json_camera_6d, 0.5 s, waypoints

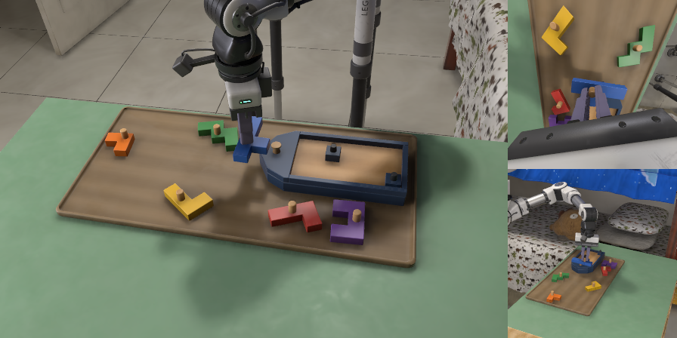R -13 -60 844, 6 71 70, -14 -69 71, 12. Camera 654, -6 -71 -70
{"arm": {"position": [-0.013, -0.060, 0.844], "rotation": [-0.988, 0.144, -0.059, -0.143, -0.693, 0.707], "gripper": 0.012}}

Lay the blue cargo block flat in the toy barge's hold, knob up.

{"arm": {"position": [0.053, -0.050, 0.828], "rotation": [-0.604, 0.581, -0.545, -0.795, -0.390, 0.465], "gripper": 0.007}}
